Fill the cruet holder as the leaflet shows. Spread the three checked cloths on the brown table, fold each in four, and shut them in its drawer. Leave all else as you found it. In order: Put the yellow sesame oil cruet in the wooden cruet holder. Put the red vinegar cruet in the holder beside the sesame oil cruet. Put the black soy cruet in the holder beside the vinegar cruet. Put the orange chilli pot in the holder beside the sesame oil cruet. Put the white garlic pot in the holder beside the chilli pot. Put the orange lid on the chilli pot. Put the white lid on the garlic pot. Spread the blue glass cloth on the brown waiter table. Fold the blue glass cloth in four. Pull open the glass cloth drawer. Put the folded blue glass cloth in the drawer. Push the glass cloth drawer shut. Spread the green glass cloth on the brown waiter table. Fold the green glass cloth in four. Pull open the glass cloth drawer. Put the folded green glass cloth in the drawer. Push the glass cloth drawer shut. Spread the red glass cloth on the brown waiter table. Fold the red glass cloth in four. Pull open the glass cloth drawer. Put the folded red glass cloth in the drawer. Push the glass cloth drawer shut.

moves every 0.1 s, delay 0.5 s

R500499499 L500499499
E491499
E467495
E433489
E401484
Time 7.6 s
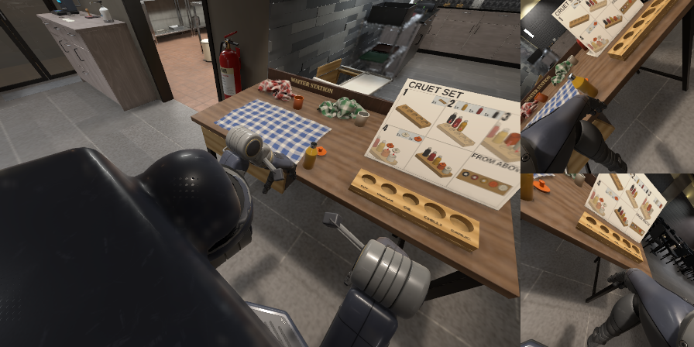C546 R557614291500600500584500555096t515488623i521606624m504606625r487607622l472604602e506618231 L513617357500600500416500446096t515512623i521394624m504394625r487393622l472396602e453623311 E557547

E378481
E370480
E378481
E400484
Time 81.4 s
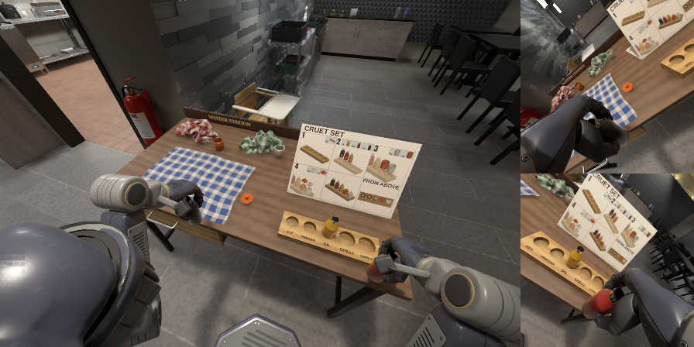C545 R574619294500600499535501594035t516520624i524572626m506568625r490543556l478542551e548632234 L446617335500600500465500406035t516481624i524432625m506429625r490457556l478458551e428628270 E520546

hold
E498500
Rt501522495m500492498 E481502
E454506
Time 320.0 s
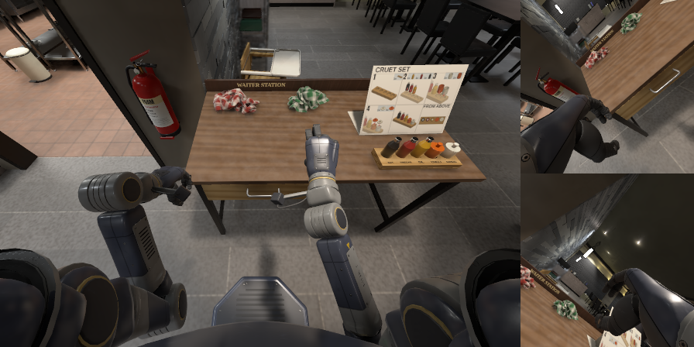C553 R532596352518555581494418557040t515519624i524575626m506574625r490540566l479539559e551628232 L439619325500600500490500400040t515480624i524426626m507426625r490460566l479461560e440630256 E500554

R515496500493501507500e510500518
R516495499494501507500e511499515
R517496498494501506500e513498513
R516498496494501505500e515498511
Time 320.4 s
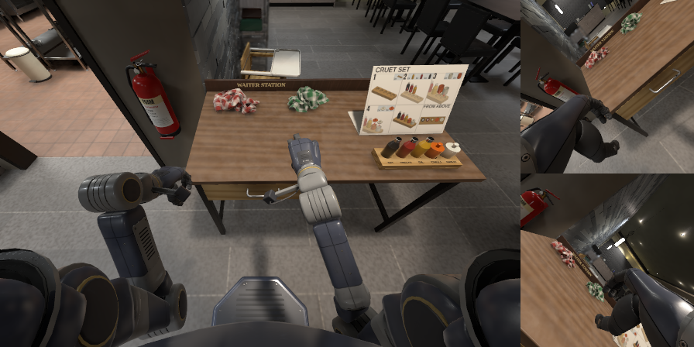C553 R524607352515578560477443579040t515519624i524575626m506574625r490540566l479539559e550630246 L439620325500600501490501400040t515480624i524426626m507426625r490460566l479461560e440630255 E500554

R516500494494501505500e517498509
R516501492493501504500e519497507
R515502491493501502500e519495506
R514504489493501502500e520495504
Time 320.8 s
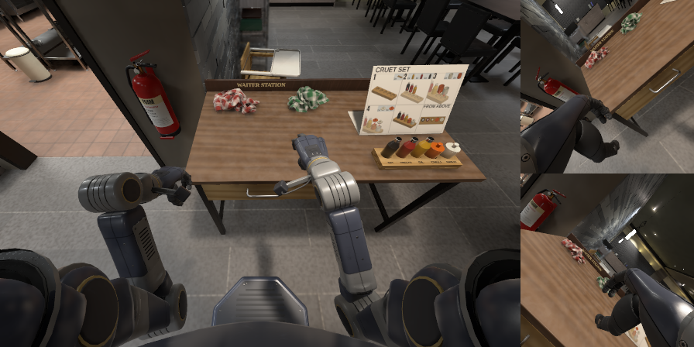C553 R527607352508586551480451585040t515519624i524575626m506574625r490540566l479539559e554630254 L439620325500600500490500400040t515480624i524426626m507426625r490460566l479461560e440630255 E500554

R514505488492501501500e520495502
R515506487492500501500e520494501
R514507486492500501500e519494498
R513508485492501500500e519494497
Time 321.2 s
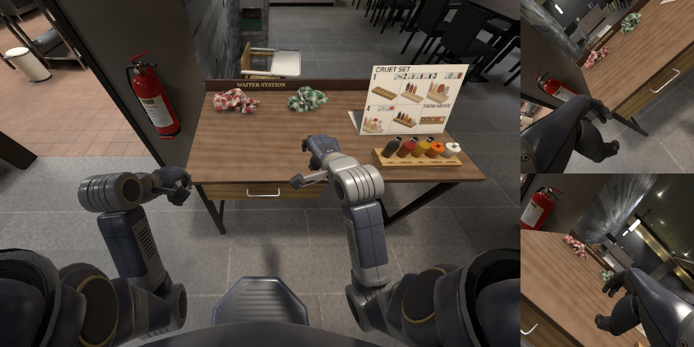C553 R535607349501591541485459590040t515519624i524575626m506574625r490540566l479539559e561629257 L439620325500600500490500400040t515480624i524426626m507426625r490460566l479461560e440630255 E500554

R513508485492501500500e517494496
R512508484492501500500e516494495
R511508484492501500500e515494495
R510507485493500500500e513495495
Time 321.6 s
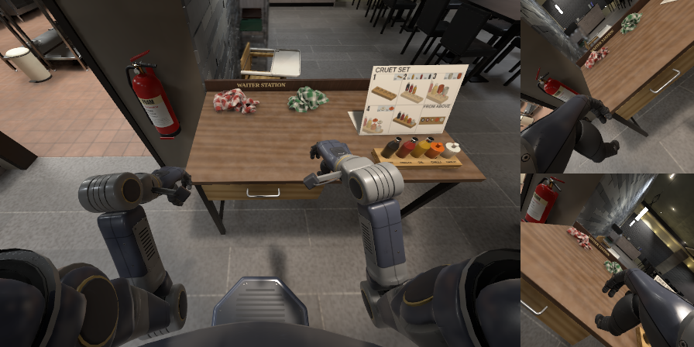C553 R541610344500595531487470594040t515519624i524575626m506574625r490540566l479539559e569627258 L439620325500600501490501400040t515480624i524426626m507426625r490460566l479461560e440630255 E500554

R509507486493500500500e512495494
R508507486493501499500e511495494
R507506487494501499500e509495495
R506505488495501500500e508497495
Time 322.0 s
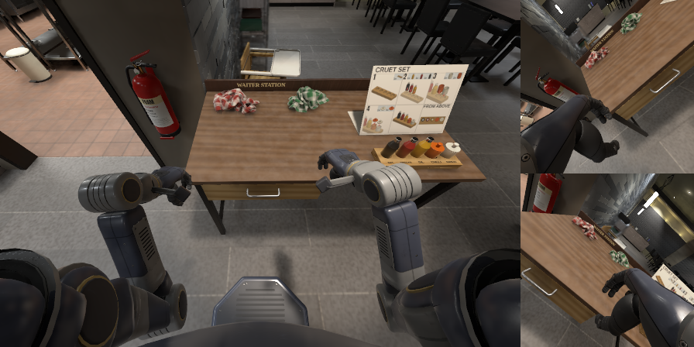C553 R547614337500598519488481598040t515519624i524575626m506574625r490540566l479539559e576625255 L438620325500600500490500400040t515480624i524426626m507426625r490460566l479461560e440630255 E500554

R505504490496501500500e506497496
R504503492497500500500e505497497
R503502494497500500500e504498497
R501501495e502498499
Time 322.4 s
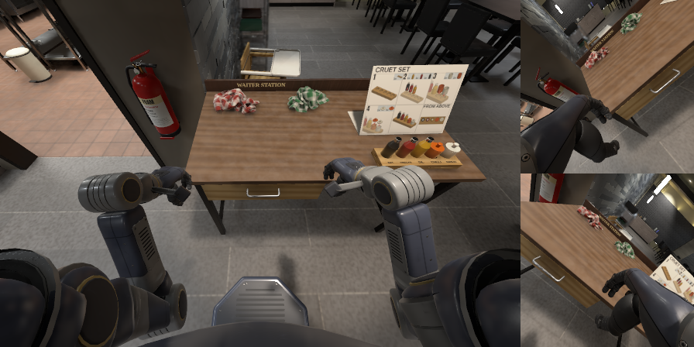C553 R551617330500600508489492599040t515519624i524575626m506574625r490540566l479539559e581623252 L438620325500600501490501400040t515480624i524426626m507426625r490460566l479461560e440630255 E500554

hold
hold
hold
hold
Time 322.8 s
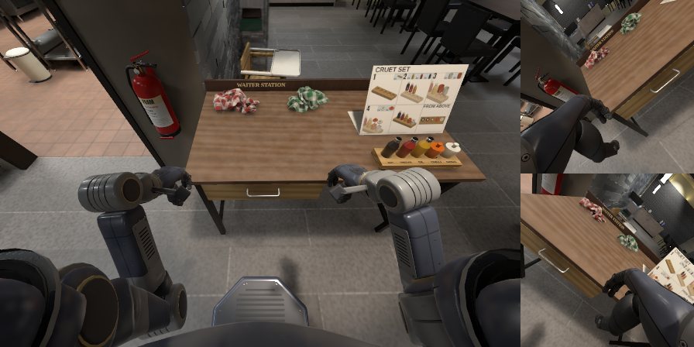C553 R553619326500600502490498599040t515519624i524575626m506574625r490540566l479539559e584621250 L438620325500600501490500400040t515480624i524426626m507426625r490460566l479461560e440630255 E500554

hold
hold
R500499499
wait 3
B504499500
B512497500
B522495500
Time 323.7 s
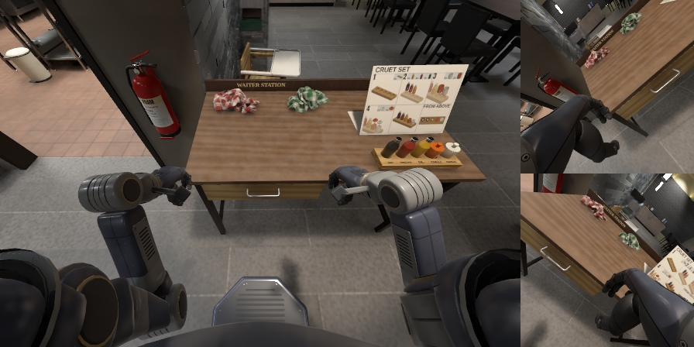C553 R553620325500600500490500600040t515519624i524575626m506574625r490540566l479539559e584621249 L438620325500600501490501400040t515480624i524426626m507426625r490460566l479461560e440630255 E500554

L501500503499500500500 B531493501
B538491501
L500501502 B545490501
B551488500
B555487500
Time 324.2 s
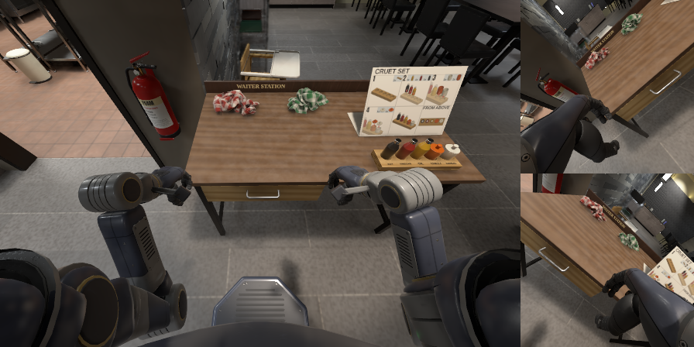C553 R554619326500600501490499600040t515519624i524575626m506574625r490540566l479539559e584621250 L439619326500600501490501400040t515480624i524426626m507426625r490460566l479461560e440630256 E500554

B557487501
B559487501
B560486501
B559486501
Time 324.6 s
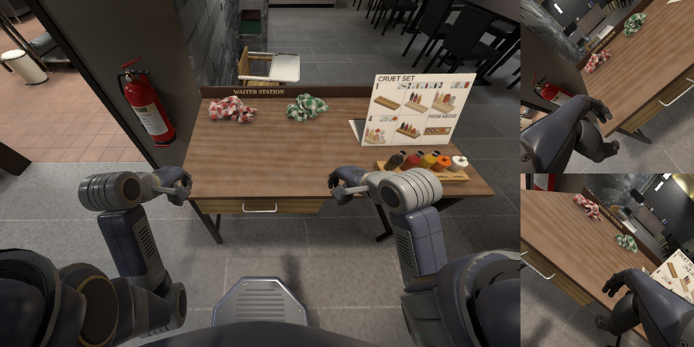C553 R553619325500600500490500600040t515519624i524575626m506574625r490540566l479539559e584621247 L438620326500600500490500400040t515480624i524426626m507426625r490460566l479461560e439630254 E500554

B556487501
B551488501
B545489500
B539491500
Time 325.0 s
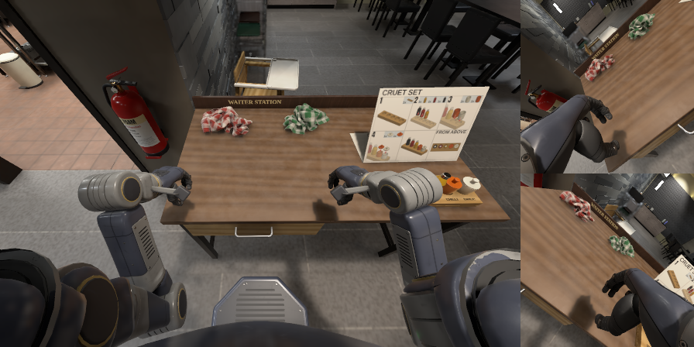C553 R553620325500600500490500600040t515519624i524575626m506574625r490540566l479539559e583621246 L438620325500600500490500400040t515480624i524426626m507426625r490460566l479461560e439630253 E500554

B532493500
B524495501
B515496501
hold
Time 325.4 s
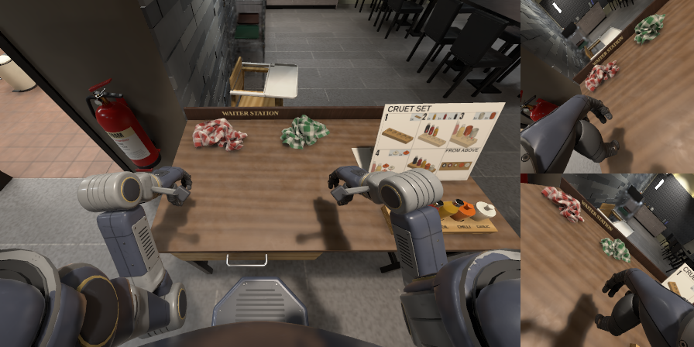C553 R553620325500600500490500600040t515519624i524575626m506574625r490540566l479539559e584621248 L438620325500600500490500400040t515480624i524426626m507426625r490460566l479461560e439630255 E500554

hold
hold
hold
hold
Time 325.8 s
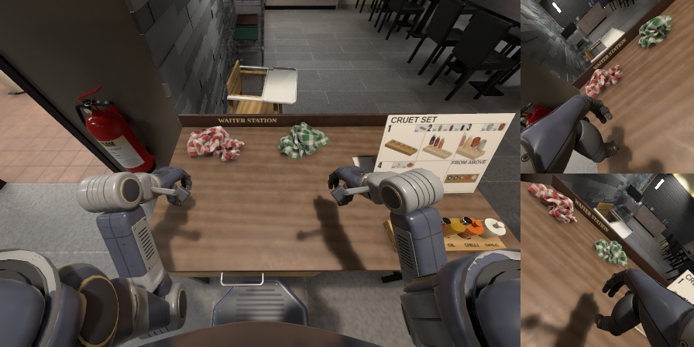C553 R553620324500600500490500600040t515519624i524575626m506574625r490540566l479539559e584621247 L438620325500600500490500400040t515480624i524426626m507426625r490460566l479461560e439630254 E500554

hold
hold
L500499498
hold
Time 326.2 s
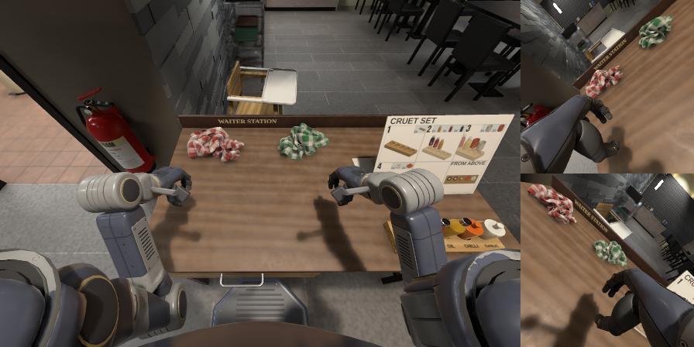C553 R553619325500600500490500600040t515519624i524575626m506574625r490540566l479539559e584621250 L438619325500600500490500400040t515480624i524426626m507426625r490460566l479461560e440630256 E500554

hold
B500499500
B503491500
B507476500
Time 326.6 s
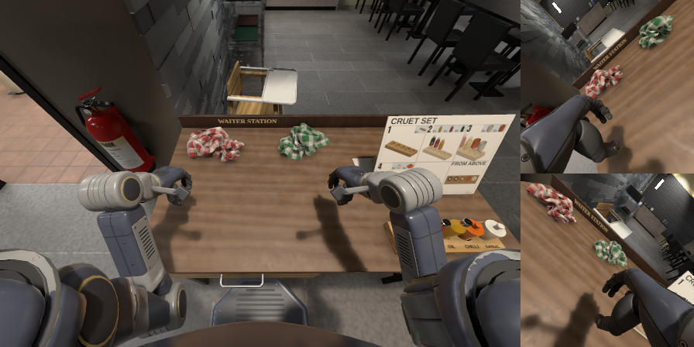C553 R553620325500600500490500600040t515519624i524575626m506574625r490540566l479539559e584621249 L438620325500600500490500400040t515480624i524426626m507426625r490460566l479461560e439630256 E500554

B512463500
B514456499
B513458499
B509468499
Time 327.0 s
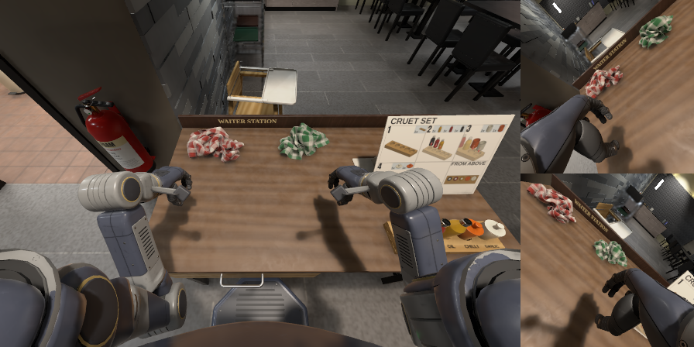C553 R554619325500600500490500600040t515519624i524575626m506574625r490540566l479539559e584621249 L439620325500600500490500400040t515480624i524426626m507426625r490460566l479461560e440630256 E500554

B505484500
hold
hold
hold
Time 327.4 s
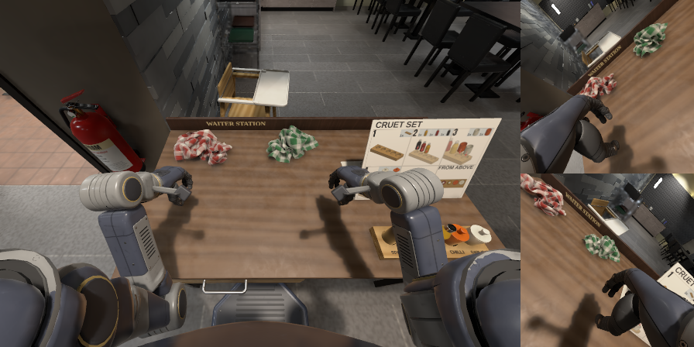C553 R554620325500600500490500600040t515519624i524575626m506574625r490540566l479539559e581621248 L439620325500600500490500401040t515480624i524426626m507426625r490460566l479461560e437630255 E500554

hold
hold
hold
hold
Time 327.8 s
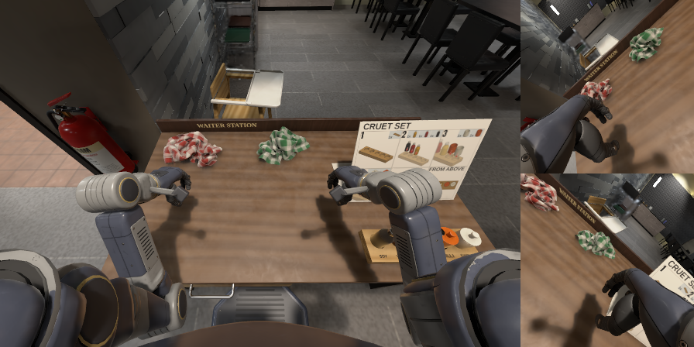C553 R552620325500600500490500600040t515519624i524575626m506574625r490540566l479539559e582621249 L437619325499600500490500400040t515480624i524426626m507426625r490460566l479461560e438630255 E500554

hold
hold
R498501505500501500500t500502500i500498500m500499501 L505500504t500499500i500502500m500501500
R498502513500503500500t500504500i500497500m500499500 L512501509t500496500
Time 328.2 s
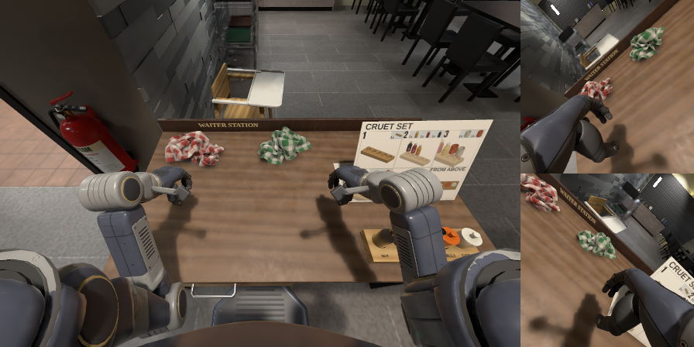C553 R553620325500600500490500600040t515519624i524575626m506574625r490540566l479539559e584621249 L438620325500600500490500400040t515480624i524426626m507426625r490460566l479461560e439630256 E500554

R496504523500505500500t501512498i499494499m500495499r500500498l500501498 L520503515500501500500t501485497i499507498m499507498r500500498l500500498
R494505530500506500500t500501500i500499500m500499500r499500500l500501500 L526504521t500497500i500502500m500502500r500500499l500499500
R492506536500508500500l500500501 L531504526t501488497i499508499m500507499r500500498l500500499
R491507539501509500500r500500501 L534505528500501500500t499506501i500499501m500499501r500500501l500500501
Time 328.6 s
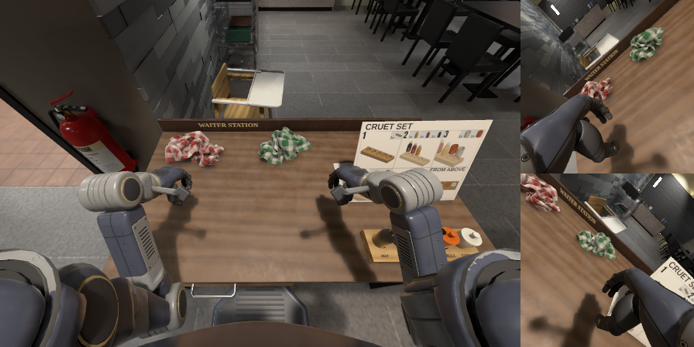C553 R553620325500600500490500600040t515519624i524575626m506574625r490540566l479539559e584621249 L439620326500600500490500400040t515480624i524426626m507426625r490460566l479461560e440630256 E500554

R491507540501509500500i500501500e502489535 L536505529m500499501
R493507541501509500500t500499500e501487535 L536505528501501500500
R494508541501509500500e497487533 L536505528t500503501
R495509540501509500500e494488531 L536504529501502499500
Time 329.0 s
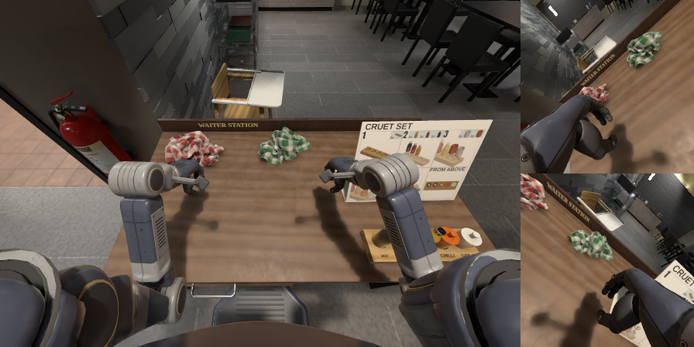C553 R551622337500600499498501600031t515525624i523571625m506571625r490540565l479540559e587619259 L448621334500600500489500401027t515472623i523431625m506430624r490460565l479461559e438630260 E500554

R497509540501507500500e493488528 L535504529
R499510541501505500500e493488526 L535505529
R501511540501504500500e493487525 L533507529501501500500
R502512540501503500500 L531509530
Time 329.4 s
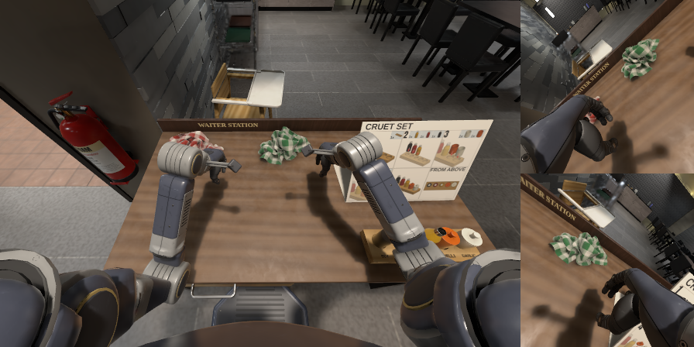C553 R548625355500600499512501599035t515522624i524572625m506572625r490540566l478539560e588614274 L465624346499600499488499401031t515476624i523430625m506430625r490460566l479461559e438627270 E500554

R504511540501503500500 L528511532
R505512540500503500500 L525514533500501499500
R505513540501503500500 L522517534
R505513539501503500500 L519519535
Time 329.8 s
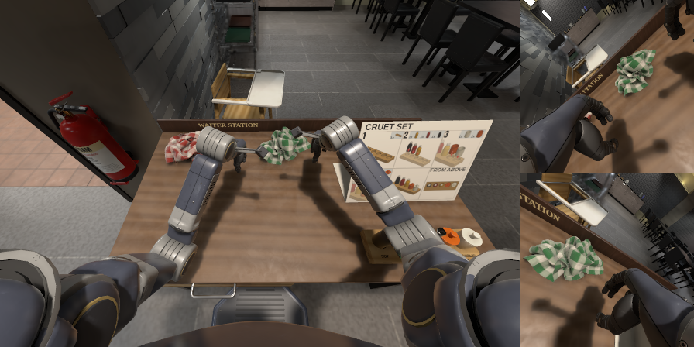C553 R547630373500600499522500598036t515522624i524572625m506572625r490540566l478539560e585608287 L481626360500600500486500401032t515477624i523430625m506430625r490460566l479461559e441623282 E500554

R505511534 L516518532
R505509528501502500500 L512515526
R504506519 L508510518
R502503511 L504506510
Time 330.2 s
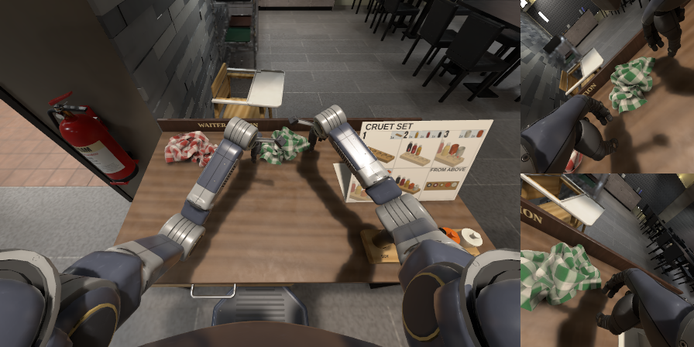C553 R548634389500600499526501597036t515522624i524572625m506572625r490540566l478539560e580602298 L492631372500600499484499401032t515477624i523430625m506430625r490460566l479461559e446617292 E500554

R501501504 L501503504
L500500500501500500500
L499499499
hold
